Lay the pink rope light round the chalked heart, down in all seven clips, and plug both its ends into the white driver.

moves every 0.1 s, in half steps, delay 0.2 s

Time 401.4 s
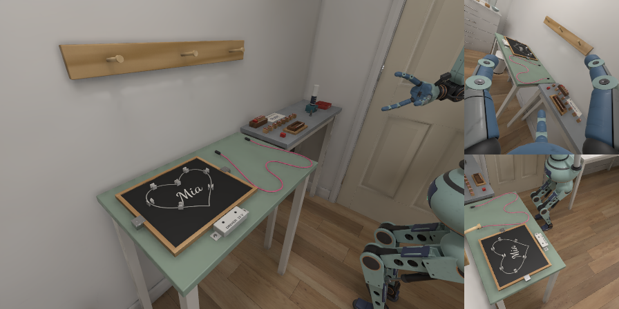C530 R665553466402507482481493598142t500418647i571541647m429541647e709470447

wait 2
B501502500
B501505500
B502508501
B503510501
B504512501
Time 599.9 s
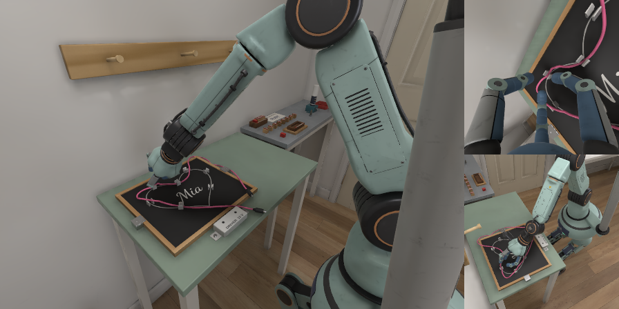C530 R445601393449574544555567450032t500477646i520513647m480512647e536495351

R502498499484530513500t500494500i505502500m495503500
R502496499469560525500t500482500i516508500m485508500
R502496499465572530500t500471500i526514500m475514500
R504496499465574530500t500471500i526515500m474515500
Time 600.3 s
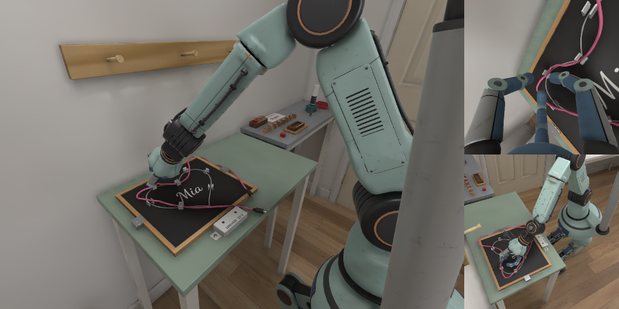C530 R446601393451575545542565437036t500474647i522513647m478513647e536495350

R504494499465574530500
R504494499466574532500
R504496499467576531500
R503496498469576530500
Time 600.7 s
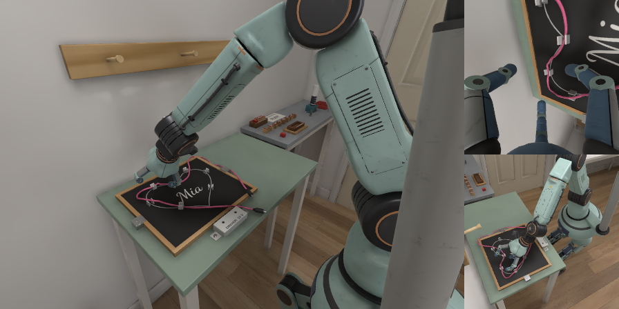C530 R447600393460578549478544413098t500442647i549528647m451529647e535495349

R502496499469574530500
R504498499469574530500
R506498501471578529500
R503498501470578527500
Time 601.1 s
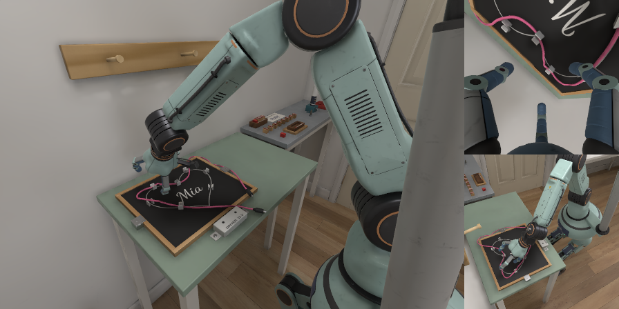C530 R448599392469581550432517429100t500442647i550529647m450529647e534496349

R503500501470578527500
R503502501473576525500
R503504501475578524500
R503504501475580524500
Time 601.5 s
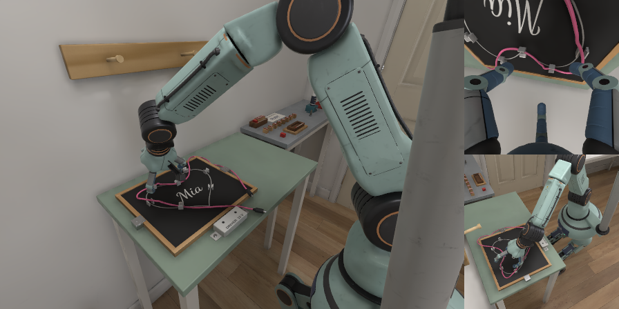C530 R449599392481587544402486486100t500442647i550529647m450529647e531498350

R506506501474580522500
R506508501474580519500
R504510502476580518500
R504510502477580515500
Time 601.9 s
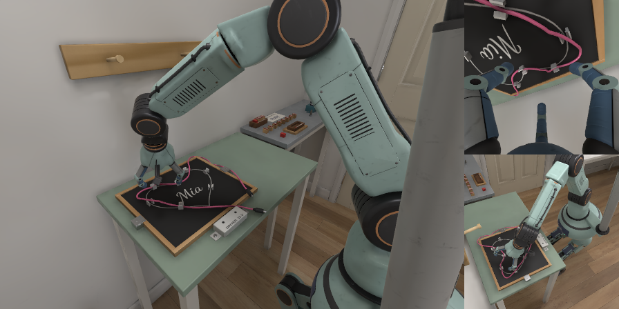C530 R450601392490593535416473548100t500442647i550529647m449529647e529500352

R504510502475582514500
R504510502474582512500
R506512501475584509500
R506510501476584506500
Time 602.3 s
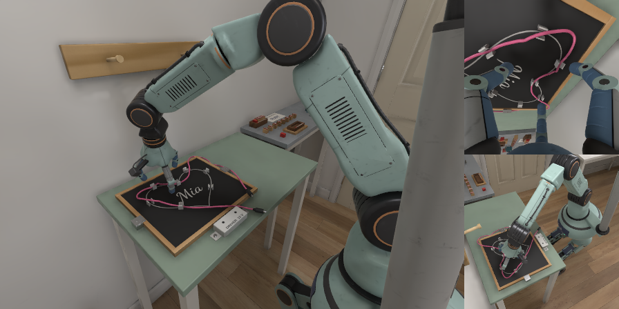C530 R451603392496597523456478587100t500442647i550529647m449529647e526503355

R506510501476584504500
R504510502478576503500
R504506502485548503500
R503502501493518500500
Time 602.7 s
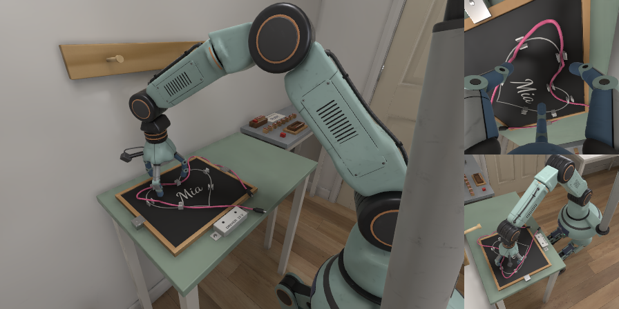C530 R452605391500600503523497597100t500442647i550529647m450529647e524507359

R500500500500502500500
hold
hold
R500510500506496501500
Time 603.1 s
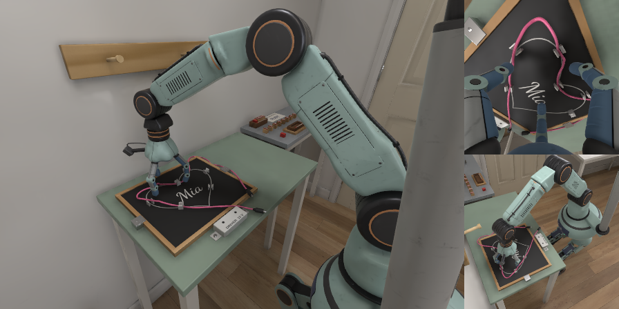C530 R452606391500600500531500595100t500442647i550529647m450529647e524507360

R499520498508492502500
R501520497506494501500
R500514500
R499512498500502500500
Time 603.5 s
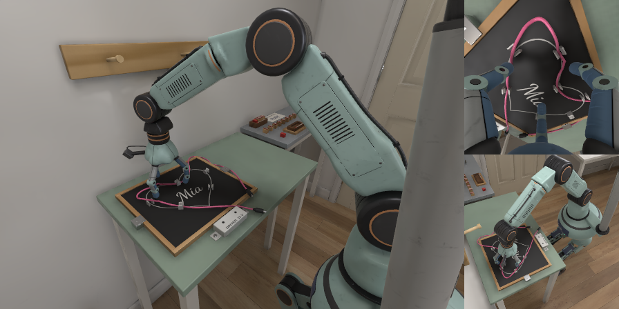C530 R452608391499600504528497596100t500442647i550529647m450529647e523507359

R499510496
R499508496500504500500
R499508496500506500500
R498510494500506500500
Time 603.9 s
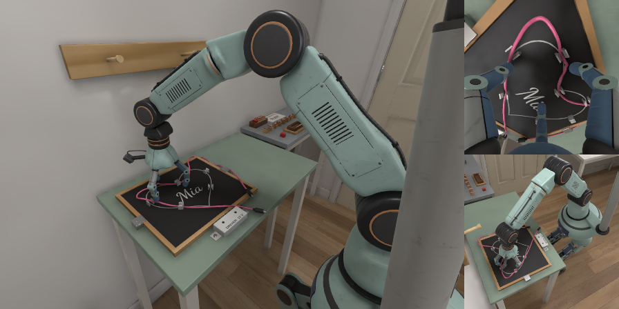C530 R452611391499600504529497596100t500442647i550529647m450529647e522508360

R498510494500504500500
R499508496500504500500
R499508496
R501508497
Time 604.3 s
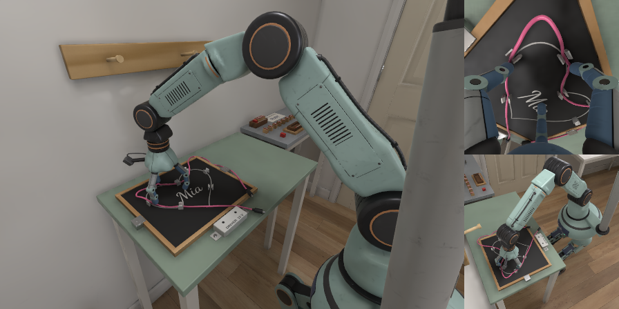C530 R452612390499600504533497594101t500442647i551530647m450529647e522508359

R499508498500502500500i500500499
Rt500498500
hold
Rt500497500i499499500
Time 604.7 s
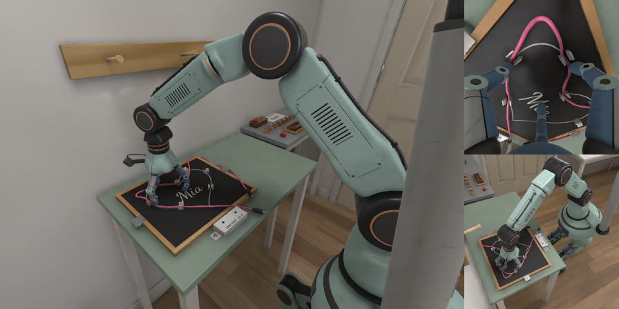C530 R452613389498600504534497594100t500443647i551530646m450529647e522508359

R500504500501500497500
Ri499499501
Rt500497500
hold
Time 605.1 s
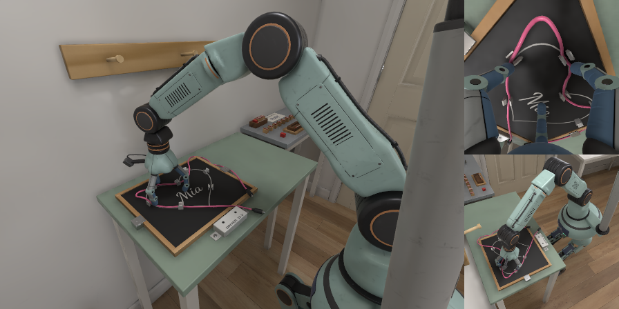C530 R452613389499600504534497594101t500443647i551530646m450529647e522509359

hold
R506506501500490500500t500494500i501500501m498501500
R512506504500478500500t500490500i504502501m496502500
R518506505499474498500t500490500
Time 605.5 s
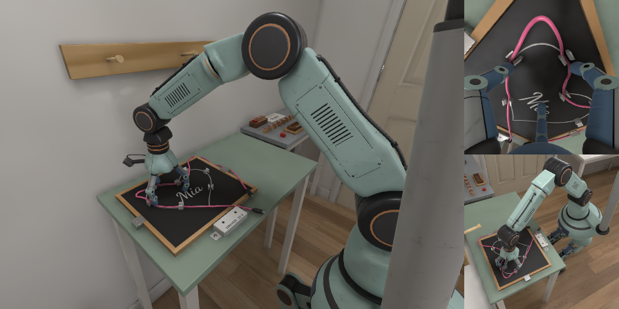C530 R452613390498600504531497595102t500441647i551530646m449529647e522508359

R515504505499476498500t500493499i503502500
R509504503501484497500
hold
Rt500501500
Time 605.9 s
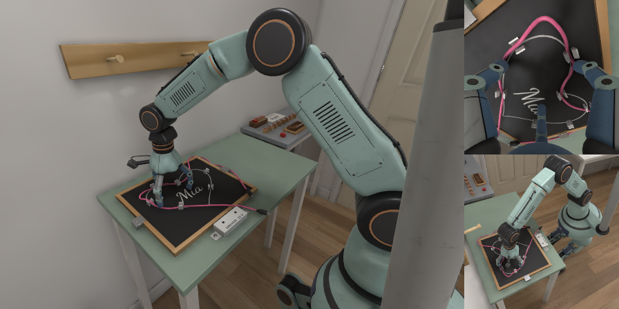C530 R455613391498600504516496599114t500432646i556533647m446531647e524507360

hold
Rt500502501
R503504501499498498500t500499500i501501500m496502499
R504504502499494498500t500499500i502501500
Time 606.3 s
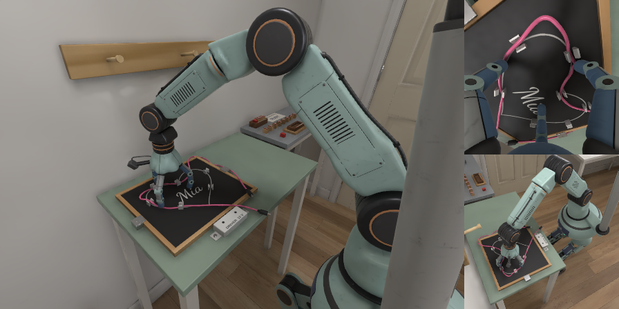C530 R455613391498600504516496599114t500433646i556533647m446531647e524507360

R508504505499488498500m497502500
R510504508499482498500
R512502507499482498500t500500501
R508502505499488498500t500501501i500499501
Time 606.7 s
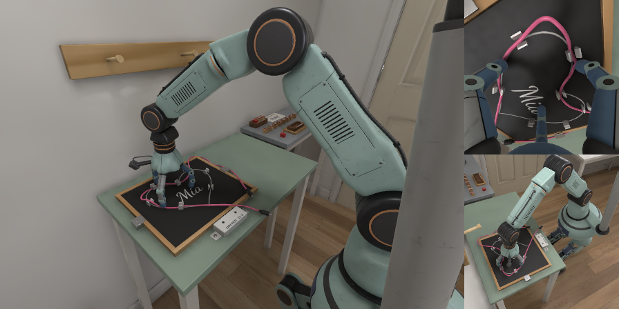C530 R456613391498600503508497600119t500432646i558534646m442533646e524507360

R503504501499494498500
R502504499
Ri498498501
Rt500503501i497497501m503498501
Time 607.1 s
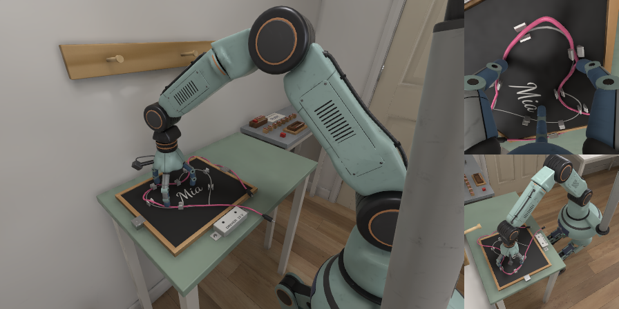C530 R457613392498600503503497600120t500432647i559535647m442533647e525506360

Rt500507501i491494501m509495501
R503498501t500518500i478487501m521488500
R503488501t500531498i462477496m536479495
R502478499t500538493i451472488m544475486
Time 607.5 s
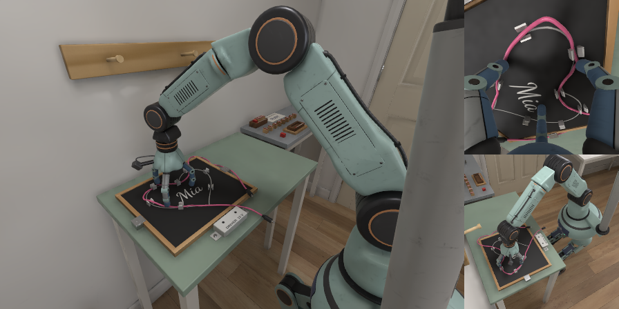C530 R457613392498600503503497600105t500439647i556532647m451529648e525506360

R500468500t500534491i457475483m537478483
R496470498t500479501i506504502m492504503
R496484498500502500500t500479505i508505508m491505509
Rt500491504i510506509m489506510
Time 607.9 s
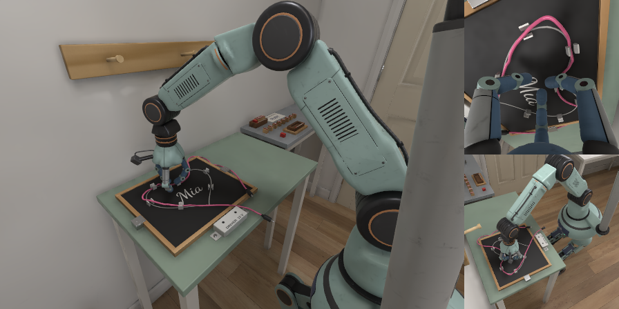C530 R457607391498600503502497600033t500463645i516509641m485508640e527504359

Rt500511500i501500503m499501503
R500500500t500496500i497498501m503499501
Rt500485499i497498500m503499500
Rt500494499
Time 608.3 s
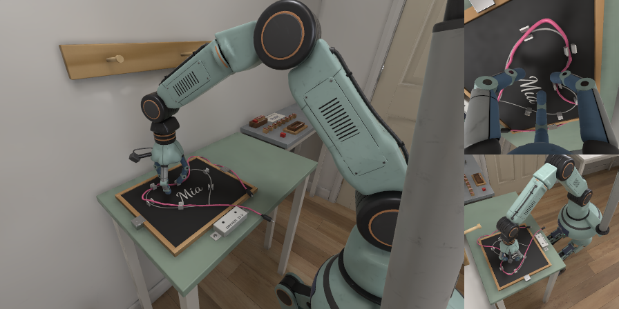C530 R456607391498600503503497600044t500458647i521512647m480512647e527504359

Rt500512500i498499500
R491500489500506500500t500512500
R478500476499516498500t500512500
R469502467497520499500t500513500
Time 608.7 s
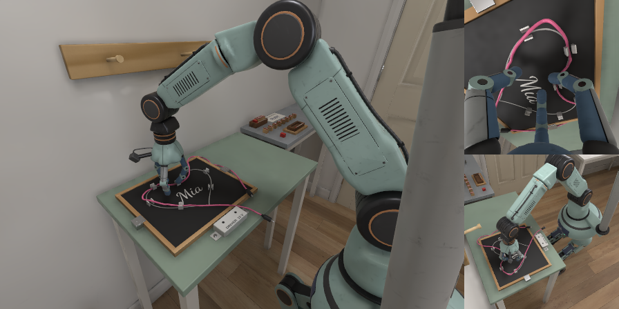C530 R456607391498600503505497600038t500462647i519511647m481511646e526504359

R468502469497520499500t500512500
R469500467499520498500t500512500
R469502467500520500500t500512495i483491491m517490492
R469502467498522501500t500501500i499500500m500499500
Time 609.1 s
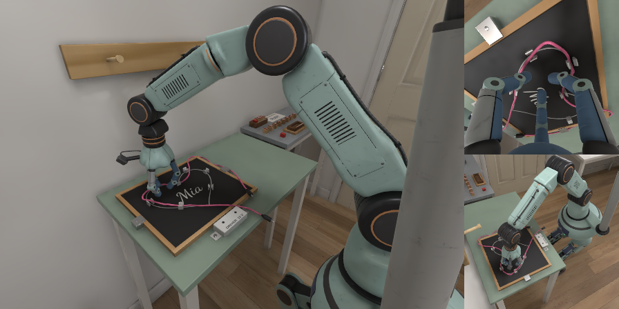C530 R448607383500600501522499598028t500477647i518510647m482511646e522507357

R470500469497520499500t500500501i502502501m498501501
R475506476499516498500
R481510481500512500500
R491510489m498501501
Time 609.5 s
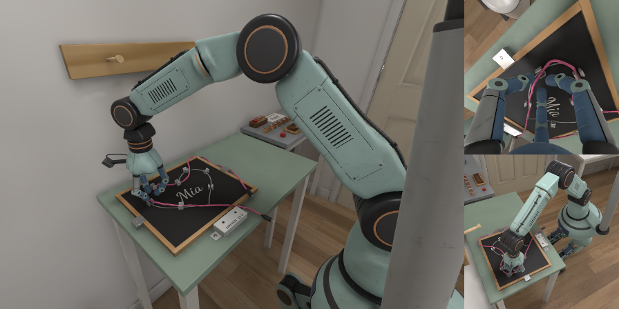C530 R442608377500600500535500594024t500478647i517510646m483510646e518510355

hold
Ri501500500
R500500500500502500500
hold
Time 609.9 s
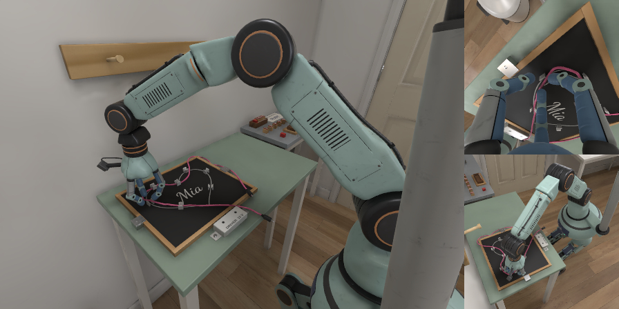C530 R442609376500600500536500593026t500479647i518511646m482510647e517511355

hold
R502504499
R502510499
R502512499
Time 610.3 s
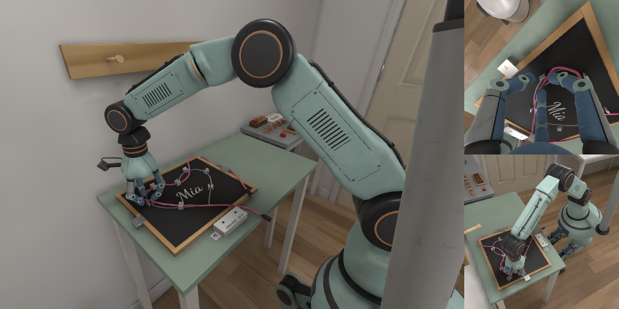C530 R442609376500600500537500593026t500479647i518511646m482510647e517511355

R501510502
R500508500500504500500
R500506500500508500500
R500506500500514500500m500501500
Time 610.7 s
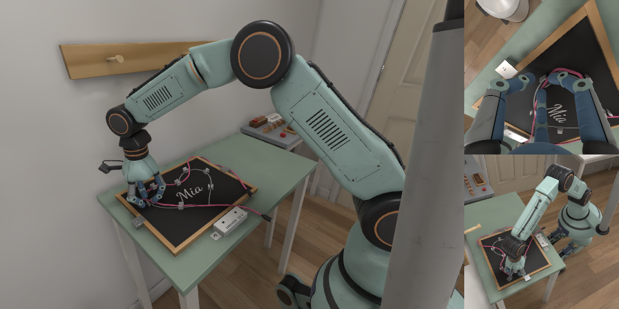C530 R442611376500600500538500592026t500479647i518511646m482510647e516512355

R498506501500520500500
R498508501500522500500
R498508501500522500500
R498510501500522500500
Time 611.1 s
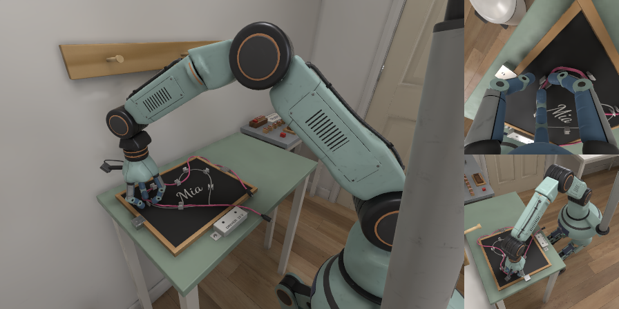C530 R442612376500600500550500586026t500479647i518510646m482510646e516512355

R498510501500518500500i500500501
R500510500500510500500m499502501
R500508500500504500500
hold
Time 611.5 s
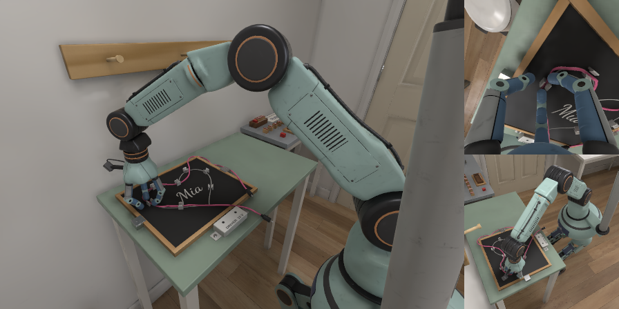C530 R441613376500600500561500579026t500479647i518509646m482511647e515513355

Ri501502501
hold
Rm500500501
Ri501503501
R500500500
R500490500
R500478500i501503501m499500500
R501468504500494500500i501500500
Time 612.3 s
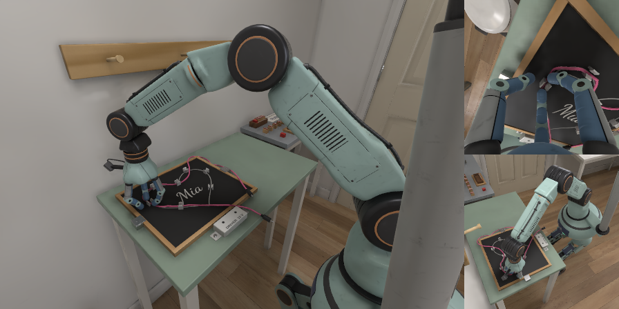C530 R441613376500600500561500579026t500479647i518510647m482511647e516513355

R507478522500466500500i500499500
R515490541497436499500m500500499
R518498550497420499500
R517498551497418499500
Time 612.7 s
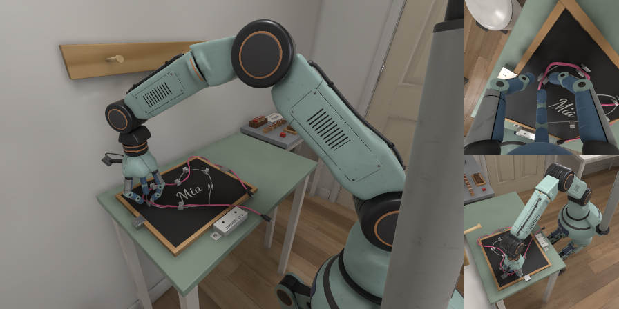C530 R443608380500600500540500592027t500479647i519511647m481511647e518511357

R517498551497416499500
R518498550497416499500
R518498550498416501500
R518500550498416501500
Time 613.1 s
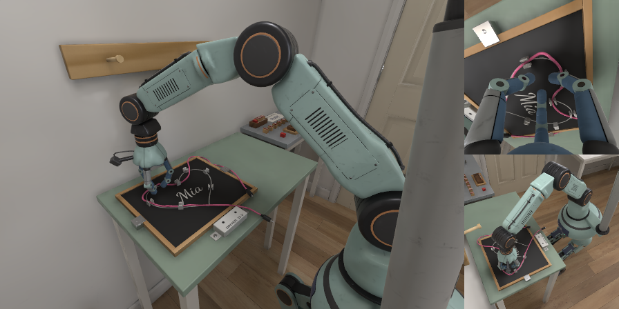C530 R446608390501600499487501599027t500479647i519511647m482511646e519512361

R518500550498418501500
R518498553498416501500
R518498553497416502500
R519500552497416502500
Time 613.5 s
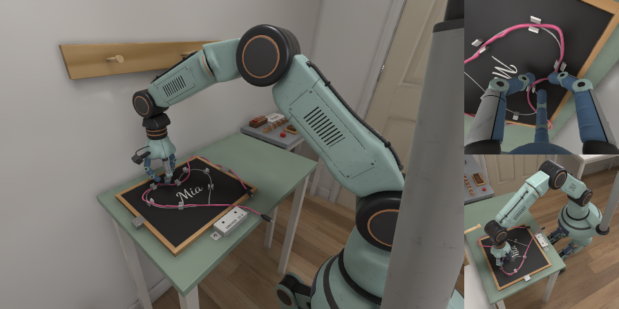C530 R450607401501600499432501573027t500479647i519511647m482511646e520513366

R518500550498416501500
R517498548499418503500
R518498550499418503500
R520500556499420503500
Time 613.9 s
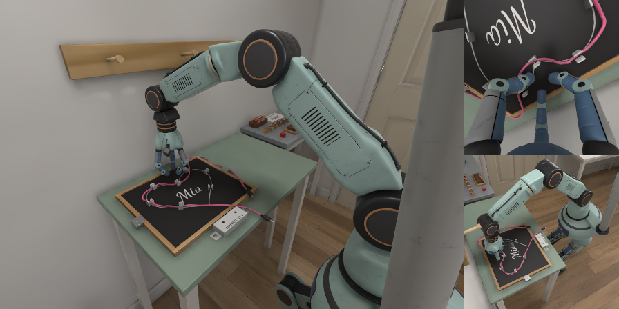C530 R454607412501600498402501519027t500479647i519511647m482511646e522515370

R526510569501442502500
R529518577503468501500
R519512552503486501500
R506504517
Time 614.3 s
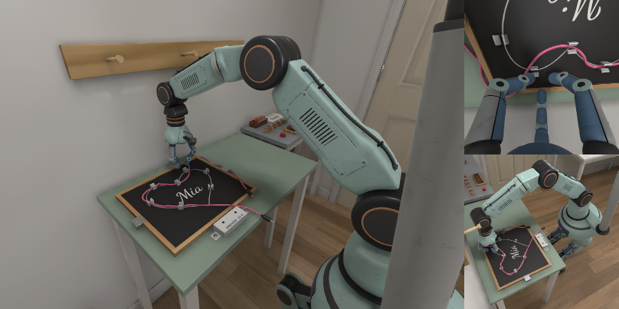C530 R460609428500600499405500468027t500479647i519511647m482511646e523519377

hold
hold
R524482482t500495500i505502500m495503501
R549466466501500502500t500493500i506503500m494503501
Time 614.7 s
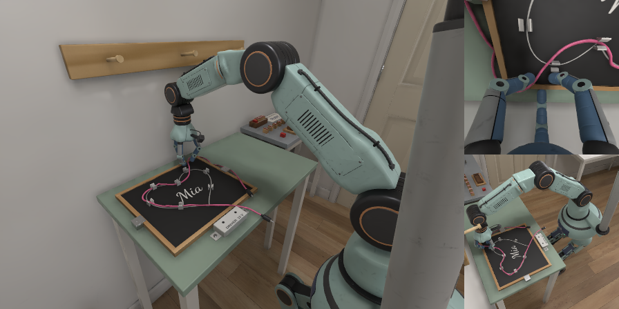C530 R461609431500600500406500466027t500479647i519511647m482511646e523519378

R556466461506500506500m495503500
R551478464508500509500
R545486466508500509500
R543490467509498511500
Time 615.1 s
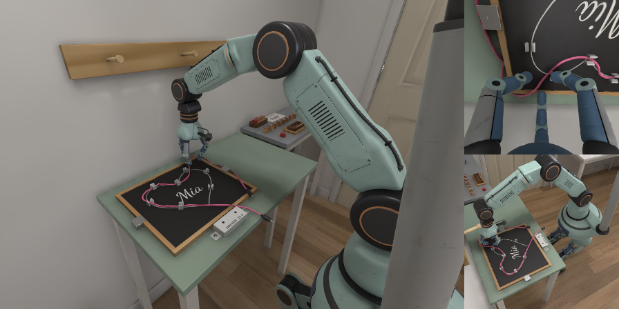C530 R470604424497600503406498466039t500472647i524514647m477514647e533505370

R545490466511498514500
R549490466511500514500
R554490462510500512500
R560494456509498511500
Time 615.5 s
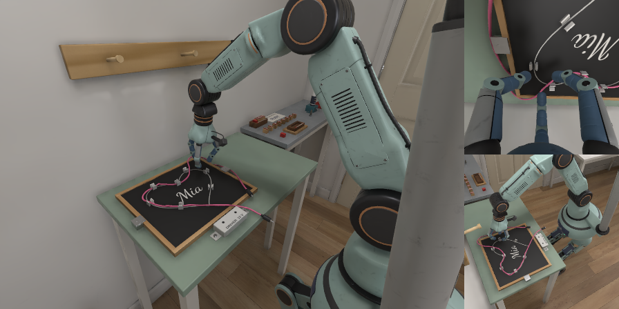C530 R480602417487599511407492465040t500472647i524514647m476514646e544494361

R568498451505498504500
R573502448498498494500
R575506446491498487500
R575510446486498483500
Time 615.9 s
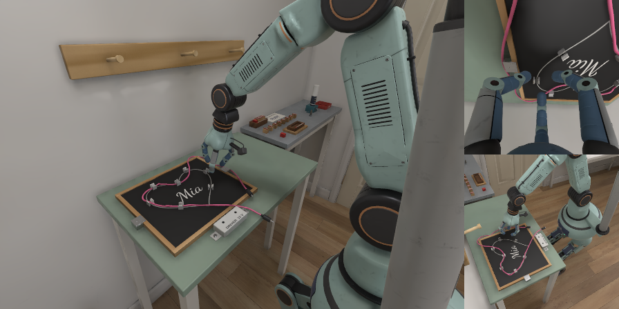C530 R496601406482597516408489463040t500472647i524514647m476514646e556487351

R573512448484498482500
R570514450482498480500
R559522459485498484500
R542528470488498489500
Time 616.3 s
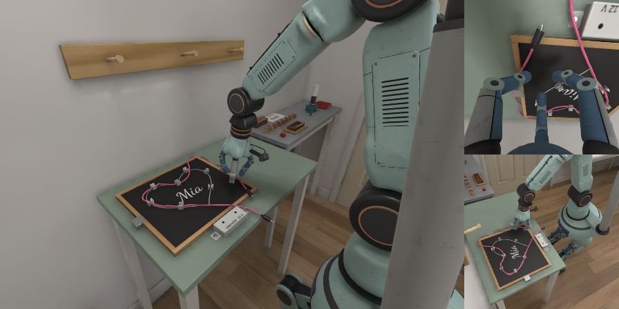C530 R510603395493599507407496463040t500472647i524514647m476514646e562484347

R522520483493498493500
hold
hold
hold
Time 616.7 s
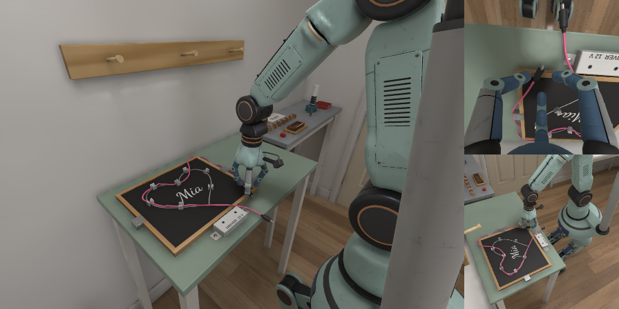C530 R518608390500600500408500462040t500472647i524514647m476514646e561485347

R503512501500496500500
R507522500500492500500
R507524500500494500500
R504520499500496500500
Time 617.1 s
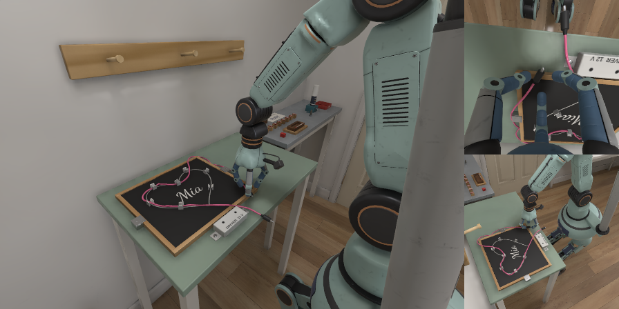C530 R519611390500600500409500458040t500472647i524514647m476514646e560485348

R502516499
R500512500
hold
R500502500
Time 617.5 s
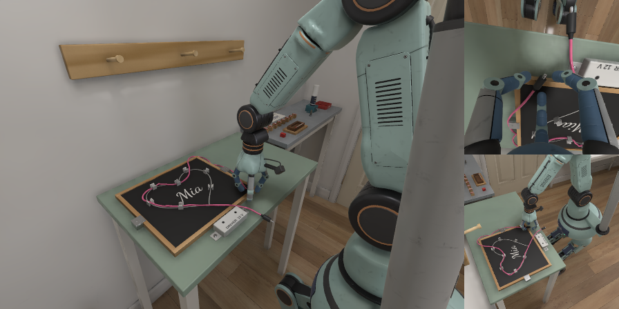C530 R519614390500600500410500457040t500472647i524514647m476514646e558486350

hold
hold
Rt500506499i494497499m504498500
hold
Rt500506500m504498500
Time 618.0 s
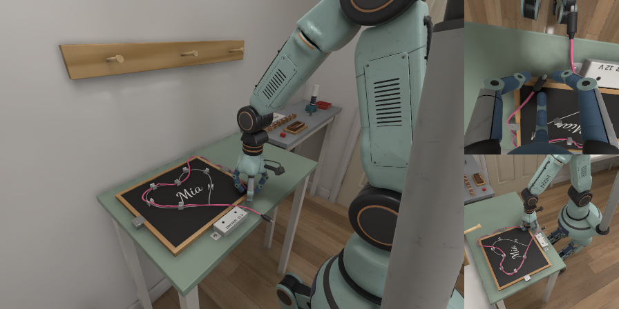C530 R519614390500600500410500457039t500473647i524514647m476514646e558486350

Rt500504500i496497500m504497500
Rt500504500i496498500m504497500
Rt500505500i496498500m504497500
Rt500504500i496498500m504498500
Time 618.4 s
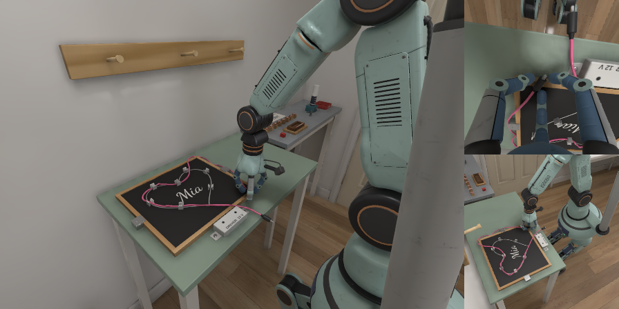C530 R519614390500600500410500457026t500479646i518510647m481511647e558486350

Rt500504500i496497500m504498500
Rt500505500i496497500m502499500
Rt500501500i499499500
Rt500505497i493496496m507495496
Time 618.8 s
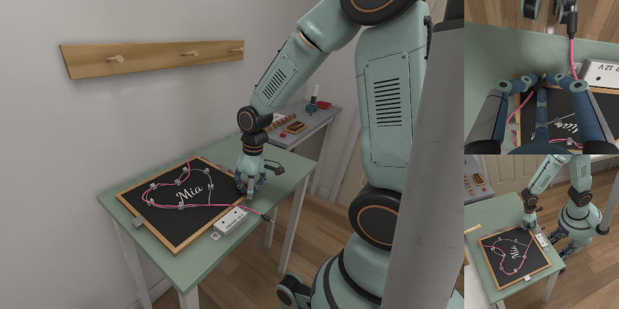C530 R519614390500600500410500457018t500483647i514508647m484509647e558486350

Rt500509495i487493493m513492493
Ri489493493
Rt500510496m507495497
Ri493492495m503496498
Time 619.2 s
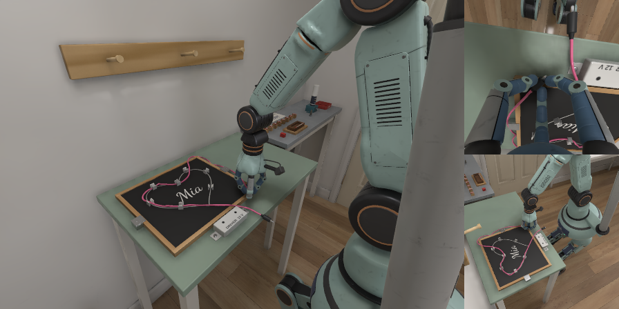C530 R519614390500600500410500457011t500484646i510508645m491506644e558486350

Ri494491496
Rt500510495m503496498
hold
Ri494490495
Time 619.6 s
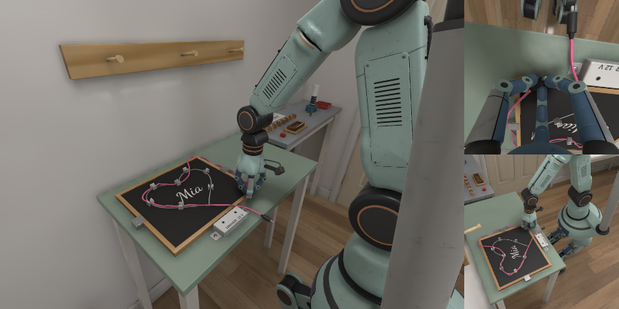C530 R519614390500600500410500457011t500484646i510508646m490507644e558486350

hold
hold
R498482501t500511495i494490495m502496499
R497464499
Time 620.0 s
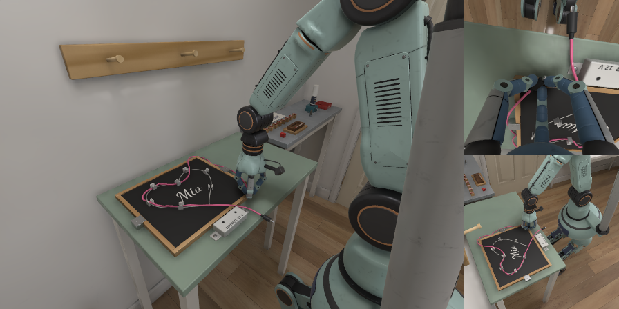C530 R519614390500600500410500457011t500484646i511508646m490507644e558486350

R493454493500502500500
R486454485500506500500t500511494i495489495m501496499
R476462478500510500500
R467472471500514500500
